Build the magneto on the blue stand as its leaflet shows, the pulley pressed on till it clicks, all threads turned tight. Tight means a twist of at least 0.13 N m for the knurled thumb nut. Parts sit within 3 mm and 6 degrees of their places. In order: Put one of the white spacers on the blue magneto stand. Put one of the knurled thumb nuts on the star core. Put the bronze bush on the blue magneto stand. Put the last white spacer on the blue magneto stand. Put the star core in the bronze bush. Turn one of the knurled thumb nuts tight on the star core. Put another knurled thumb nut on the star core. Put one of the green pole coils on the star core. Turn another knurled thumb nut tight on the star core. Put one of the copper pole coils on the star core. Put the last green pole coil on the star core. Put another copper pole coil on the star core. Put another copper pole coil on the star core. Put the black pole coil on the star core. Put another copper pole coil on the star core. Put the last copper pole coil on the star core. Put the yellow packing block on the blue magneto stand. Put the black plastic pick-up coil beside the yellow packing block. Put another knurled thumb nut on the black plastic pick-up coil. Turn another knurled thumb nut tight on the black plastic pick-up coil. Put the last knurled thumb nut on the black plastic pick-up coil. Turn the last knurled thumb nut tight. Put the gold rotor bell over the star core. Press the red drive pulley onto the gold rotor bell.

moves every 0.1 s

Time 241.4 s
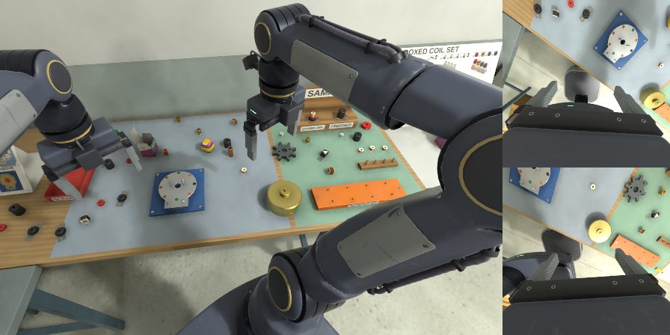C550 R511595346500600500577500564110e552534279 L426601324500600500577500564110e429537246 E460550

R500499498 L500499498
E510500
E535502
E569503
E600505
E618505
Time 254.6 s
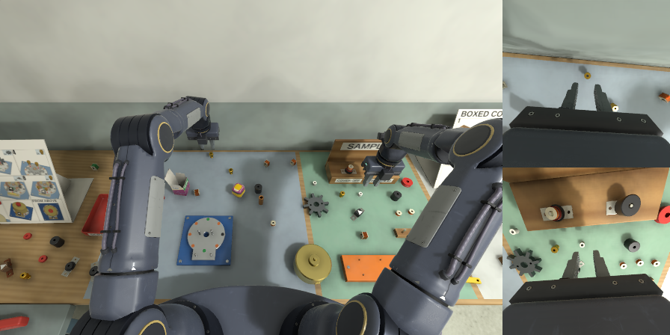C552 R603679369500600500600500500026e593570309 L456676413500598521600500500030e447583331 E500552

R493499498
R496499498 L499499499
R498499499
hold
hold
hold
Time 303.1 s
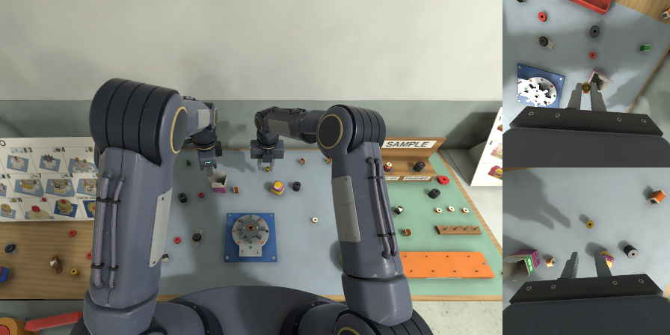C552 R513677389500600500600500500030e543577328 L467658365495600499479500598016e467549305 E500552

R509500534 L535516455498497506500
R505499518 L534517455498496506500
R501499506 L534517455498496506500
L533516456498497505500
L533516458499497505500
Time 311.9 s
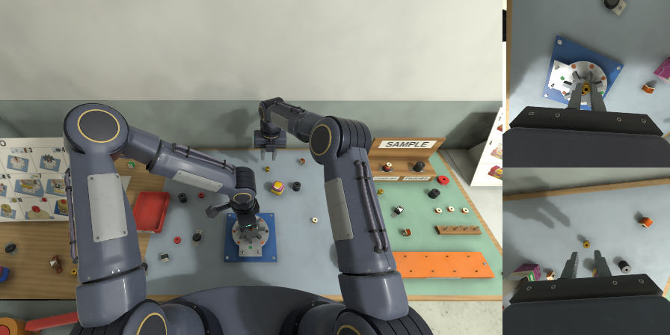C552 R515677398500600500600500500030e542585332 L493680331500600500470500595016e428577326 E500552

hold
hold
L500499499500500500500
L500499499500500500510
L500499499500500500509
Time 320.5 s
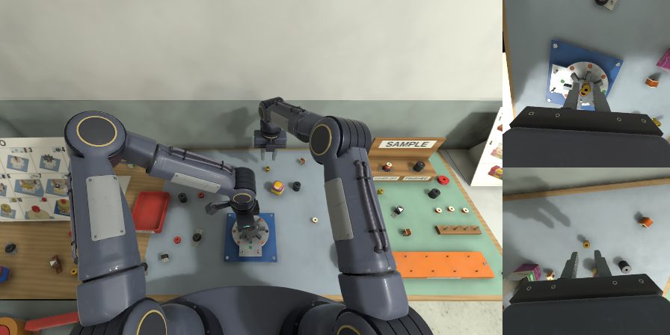C552 R515677398500600500600500500030e542585332 L493681331500600500482500598025e426581327 E500552

L500499499500499500500
L500499499500480500500
L500499499500457500500
L501499499500442500500e505492498
L500500499500439500500
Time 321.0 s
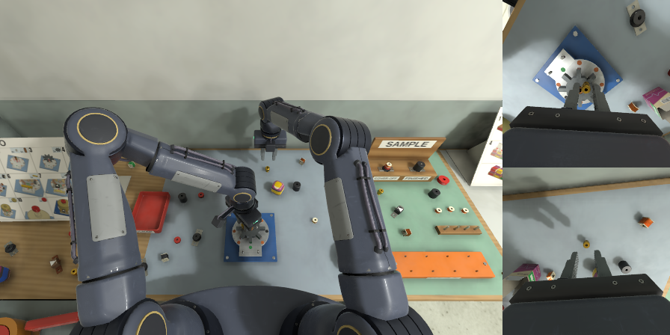C552 R515677398500600500600500500030e542585332 L493680331500600500436500577025e428578327 E500552

L500500499500439500500
L500499499501438500500e508489497
L501499499501439500500
L500499499500438500500
L500499499500438500500
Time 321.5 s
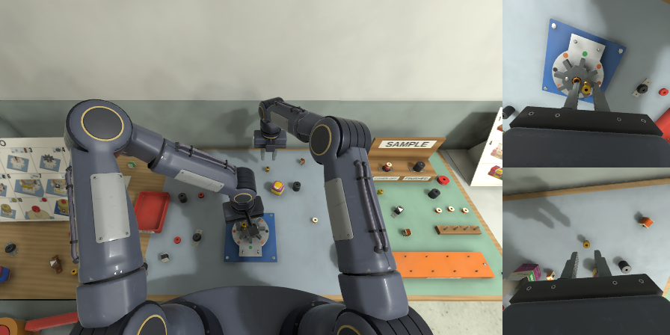C552 R515677398500600500600500500030e542585332 L493681331500600500405500467025e433573325 E500552

L500499499500439500500e509490496
L500500499500438500500
L500499499500439500500
L500499499500438500500
L500499499500439500500
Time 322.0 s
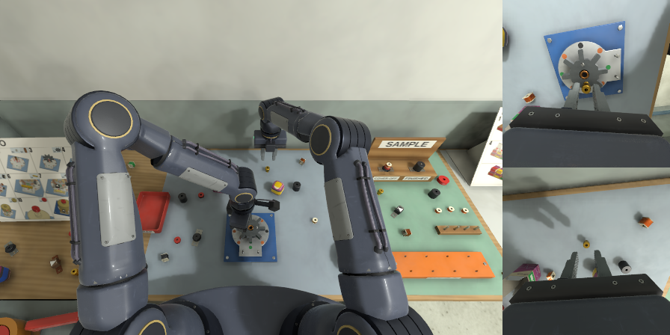C552 R515677398500600500600500500030e542585332 L493680331500600500476500403025e439566322 E500552

L500499499500438500500e513489494
L500499499500439500500
L500500499500439500500
L500500499500439500500
L500499499500439500500
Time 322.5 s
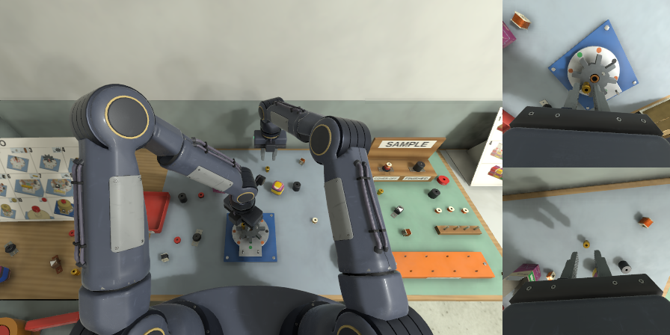C552 R515677398500600500600500500030e542585332 L493681331500600500576500435025e447559318 E500552

L500499499500439500500e517491492
L500499499500440500500
L500499499500439500500
L500499499500439500500
L500499499500439500500
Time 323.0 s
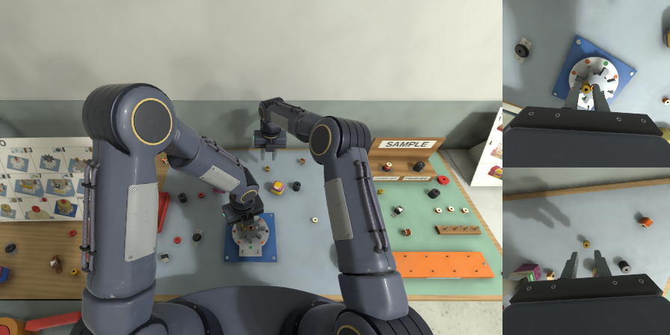C552 R515677398500600500600500500030e542585332 L493680331500600500587500549025e458554312 E500552

L500500499500439500500e520494490
L500500499501439500500
L500500499501439500500
L500499499500439500500e519497490
L500499499500438500500
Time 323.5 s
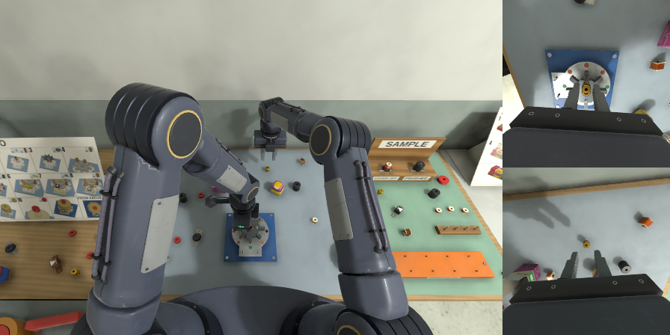C552 R515677398500600500600500500030e542585332 L493680331500600500507500600025e469551306 E500552

L499499499500438500500
L500500499500439500500e530500485
L499500499500441500484e539502479
L500499499501459500500
L501499499e514502492
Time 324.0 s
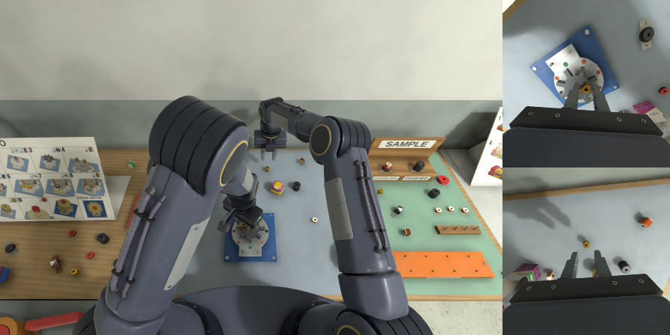C552 R515677398500600500600500500030e541585332 L493680331500600500418500557019e484551298 E500552

L500499499500497500500e505501499
Le501501501
hold
L500500500500502500500
L500500500500520500500e498501503
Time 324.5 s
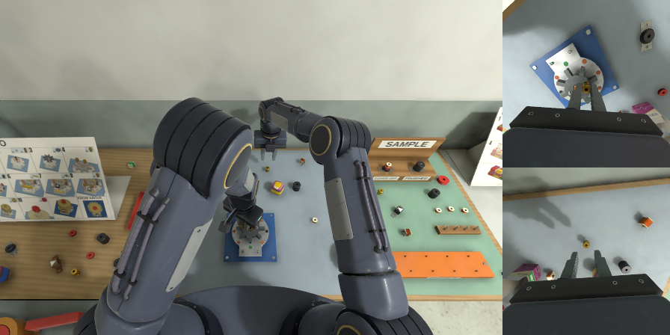C552 R515677398500600501600500500030e542585332 L493681331500600500420500560016e485552297 E500552

L500500499500543500500
L500500499500557500500
L500500499500561500500
L500500499500561500500
L500500499500561500500
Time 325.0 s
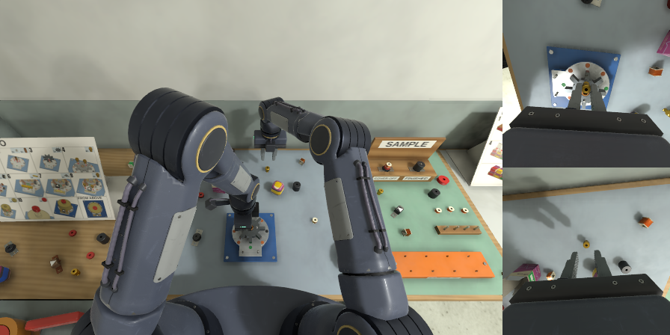C552 R515677398500600500600500500030e542585332 L493680331500600500509500600016e477551301 E500552

L500500499500561500500
L500500499500561500500
L500500499499560500500
L500500499499561500500
L500500499500561500500
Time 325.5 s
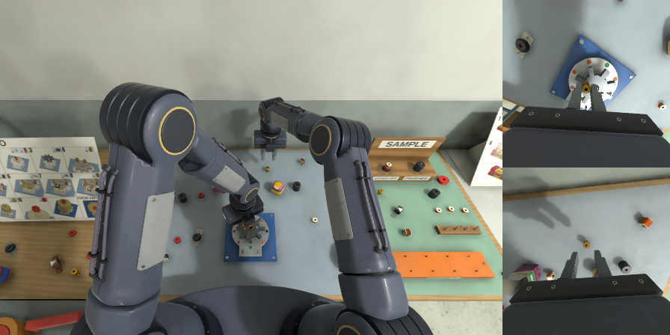C552 R515677398500600501600500500030e542585332 L493681331500600500593500536016e467552308 E500552

L500500499500561500500
L500499499500562500500e474509515
L500499499500560500500
L500499499500561500500
L500499499500560500500
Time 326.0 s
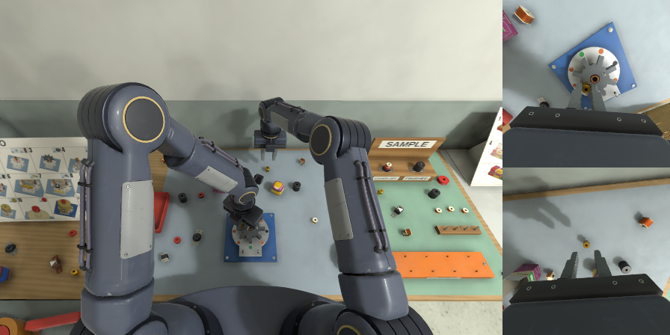C552 R515677398500600501600500500030e542585332 L493681331500600500574500432016e455555314 E500552

L500499499500561500500
L500499499500560500500
L500499499500562500500
L500499499500562500500
L500499499500562500500
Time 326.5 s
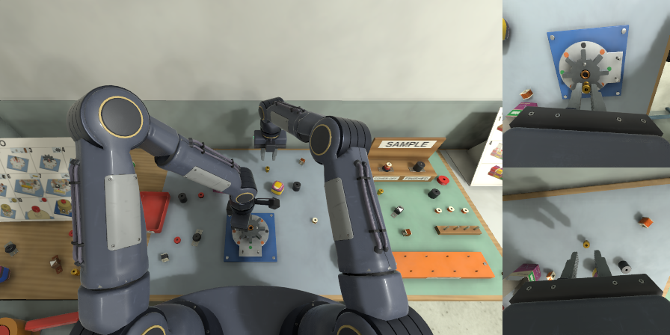C552 R515677398500600501600500500030e542585332 L493681331500600500473500404016e445561319 E500552

L500499499500560500500
L500499499500561500500
L500499499500560500500
L500499499500562500500e484516508
L500499499500562500500
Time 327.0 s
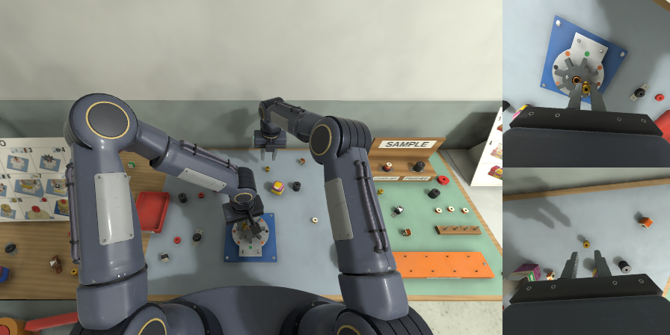C552 R515677398500600500600500500030e542585332 L493681331500600500402500480016e437568323 E500552

L500499499501561500500
L500499499501561500500
L500499499500562500500e488515506
L500499499500561500500e484520507
L500499499500561500500
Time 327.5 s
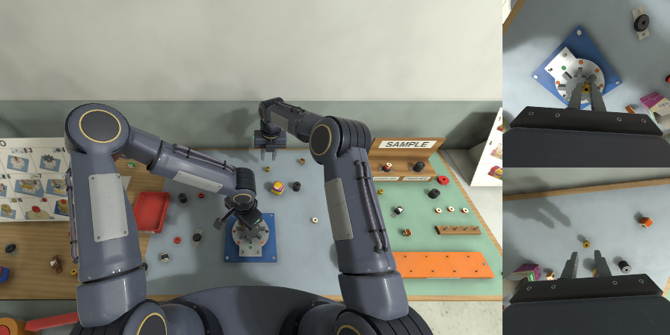C552 R515677398500600501600500500030e542585332 L493681331500600500430500572016e430576326 E500552

L500499499500559500500e487519505
L500499499500542500500e488517504
L500499499500517500500
hold
L500499499500500500500
L500499499500500500510
L500499499500500500509
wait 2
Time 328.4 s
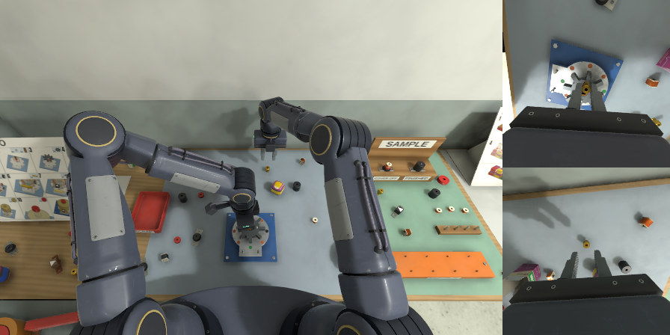C552 R515677398500600500600500500030e542585332 L493680331500600500482500598016e426581327 E500552

hold
hold
hold
hold
L500499499500498500500
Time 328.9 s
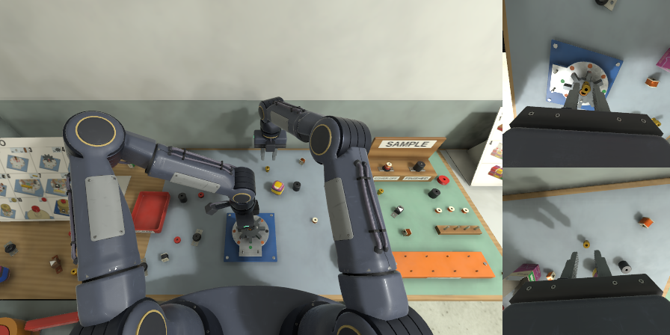C552 R515677398500600500600500500030e542585332 L493680331500600500482500598025e426581327 E500552

L500500499500481500500
L500500499500459500500
L501500499500446500500e506493499
L500499499500442500500
L501499499500441500500
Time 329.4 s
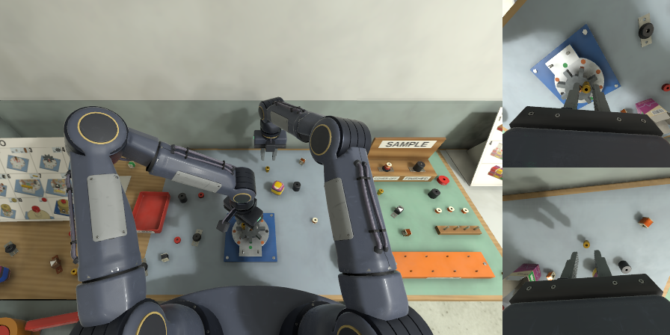C552 R515677398500600500600500500030e542585332 L493681331500600500417500555025e429578326 E500552

L500499499500442500500e507491497
L500499499500441500500
L499500499500441500500
L500500499500442500500e509490497
L501499499500442500500
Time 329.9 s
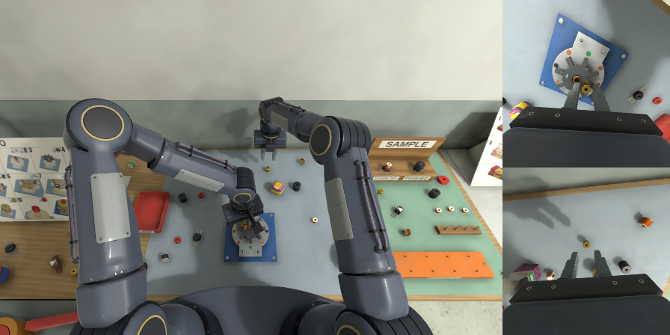C552 R515677398500600500600500500030e542585332 L493681331500600500411500455025e433572325 E500552

L501499499500441500500
L500499499500441500500e511490495
L500499499500442500500
L500499499500441500500
L500499499500441500500
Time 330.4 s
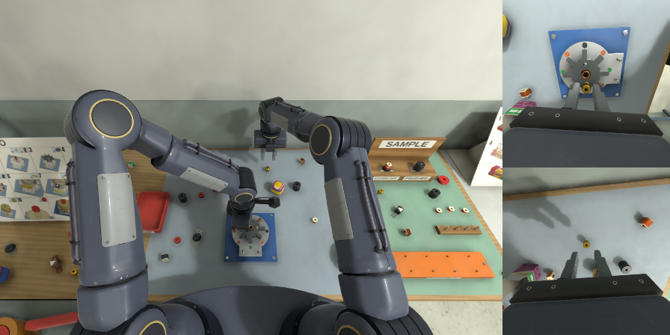C552 R515677398500600500600500500030e542585332 L493680331500600500486500401025e439565321 E500552

L500500499500442500500e513491495
L500500499500442500500
L500499500500442500500
L500499499500442500500
L500499499500442500500
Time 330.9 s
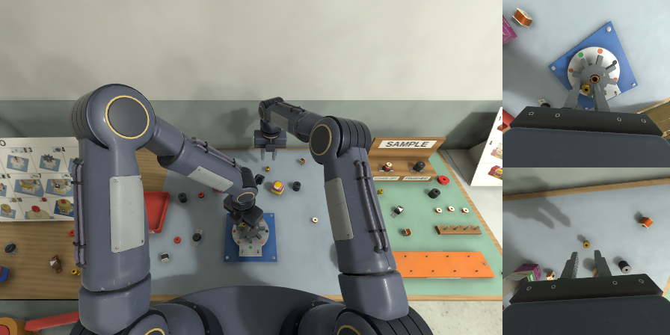C552 R515677398500600500600500500030e542585332 L493681331500600500585500448025e448559318 E500552

L500499499500441500500
L500499499500442500500e516492493
L500499499500441500500
L500500499500441500500
L500500499500442500500
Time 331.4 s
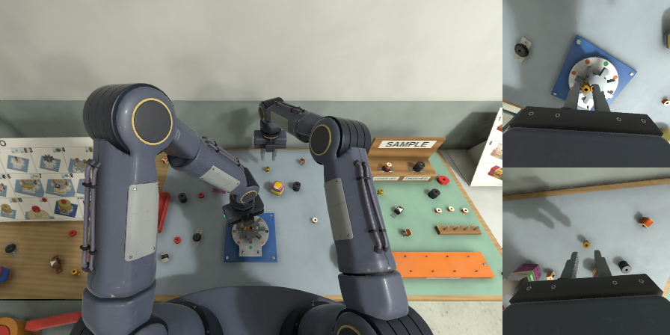C552 R515677398500600500600500500030e542585332 L493681331500600500592500540025e458555313 E500552

L500499499500444500484
L500499499501461500500
L500499499501483500500
hold
hold
hold
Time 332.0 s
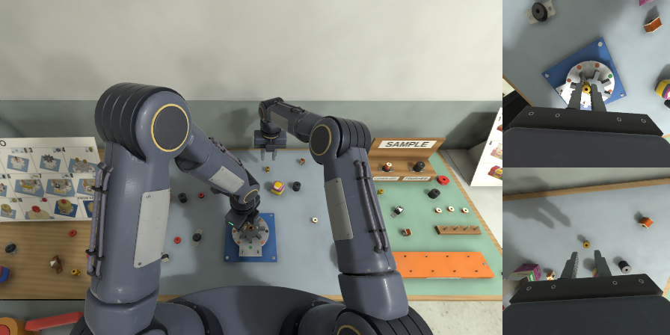C552 R515677398500600500600500500030e542585332 L493681331500600500556500583016e464552309 E500552

L500499499500502500500
L500499499500520500500
L500499499500542500500e480507511
L500499499500554500500
L500499499500557500500
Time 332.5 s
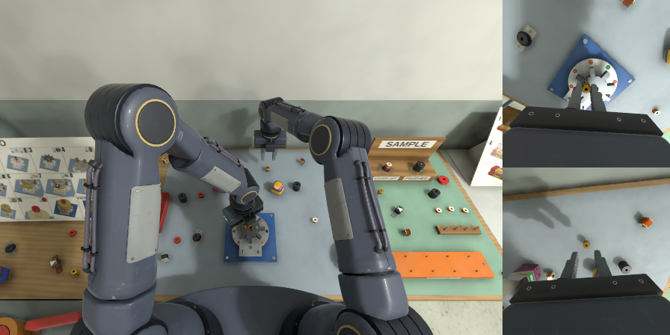C552 R515677398500600500600500500030e542585332 L493681331500600501589500546016e458554312 E500552

L500499499499558500500
L500499499499558500500
L500499499500557500500
L500499499500558500500
L500499499500557500500
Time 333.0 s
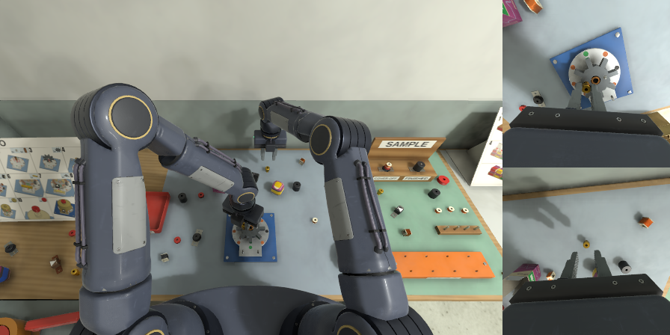C552 R515677398500600501600500500030e542585332 L493681331500600500584500445016e448559317 E500552

L500499499500558500500e480514511
L500499499500559500500
L500499499500559500500
L500499499500559500500
L500499499500559500500
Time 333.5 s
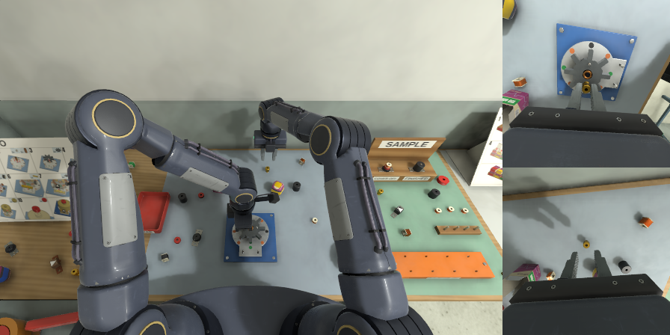C552 R515677398500600501600500500030e542585332 L493681331500600500505500400016e440565322 E500552

L500499499500559500500
L500499499500559500500e485515507
L500499499500558500500
L500499499500559500500
L500499499500558500500
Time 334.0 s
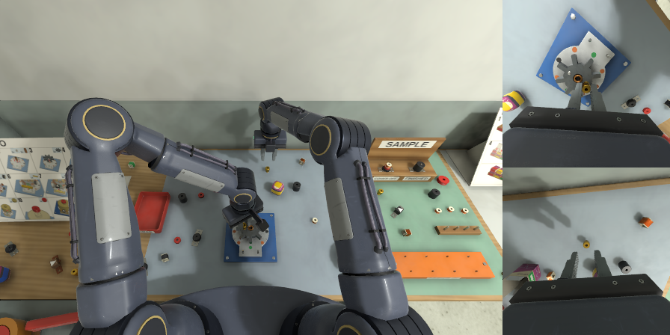C552 R515677398500600500600500500030e542585332 L493681331500600500410500456016e433572325 E500552

L500499499500558500500e489514505
L500499499500558500500
L500499499500557500500
L500499499500540500500
L500499499500519500500
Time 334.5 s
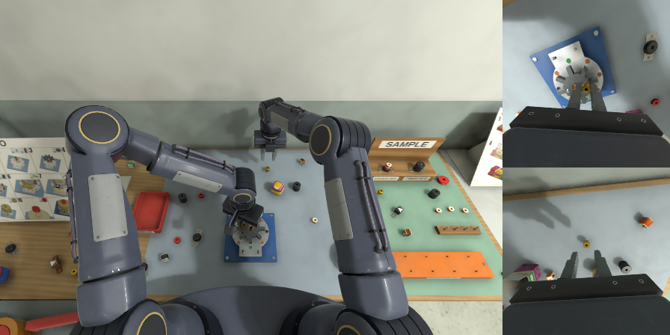C552 R515677398500600501600500500030e542585332 L493681331500600500412500547017e429577326 E500552

hold
hold
R500499499500491500500
R501499499499483500500 L500499499500501500510
R501499499499486500500 L500499499500501500508
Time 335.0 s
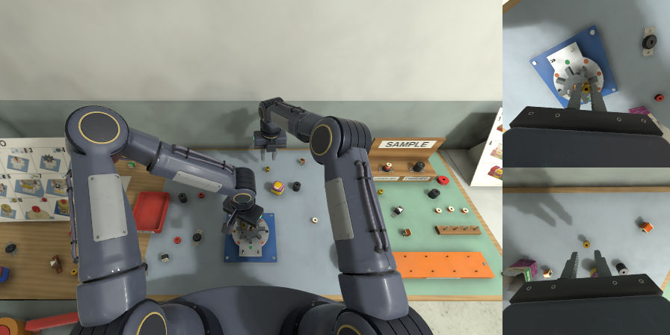C552 R515677398500600500599500512030e542586332 L493681331500600500414500550017e429577326 E500552

R501500499500494500500
hold
R500499499
hold
L500497499
L500486499
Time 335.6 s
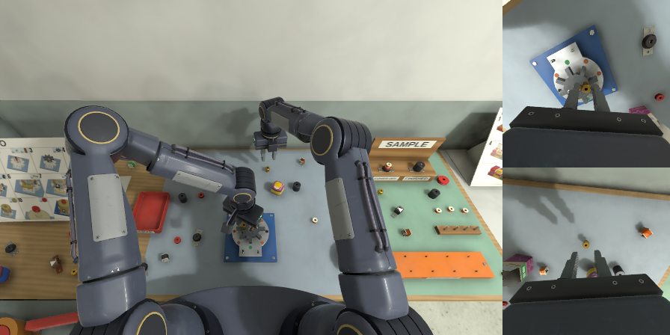C552 R515677398500600500599500517030e543586332 L493680331500600500414500551025e429577326 E500552

L497475501501498500500
L483477511503491501500
L467484523506483503500e479486484
L454495532508476504500
L448501537510473505500
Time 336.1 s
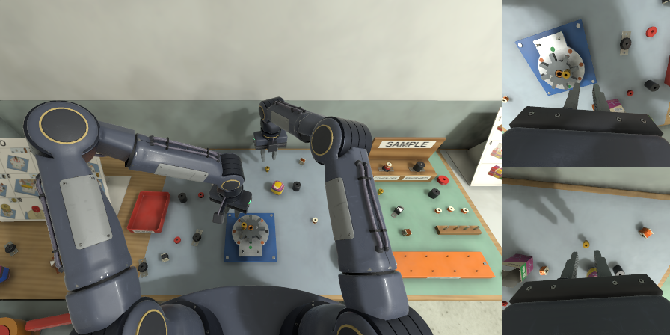C552 R515677398500600500599500517030e543586332 L481672340496600507405494531025e421569319 E500552

L446503538510472505500
L444503539510471505500
L445504537510472505500
L445504537510472505500e490504498
L446503536510472505500e491507501
